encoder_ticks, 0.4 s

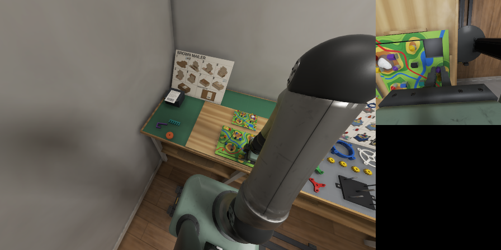R joints -18 24 -28 146 40 17 43, 328 -39 51, 0 0 -100, -100 0 0, 12. Torso joints 526. Base. Camera -2 176 724, 51 20 -84, 37 -93 0
1840,2318,1729,3707,2508,2240,2542,12,526,0,0,2048

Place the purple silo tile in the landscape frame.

1853,2325,1748,3708,2523,2229,2530,0,526,0,0,2048
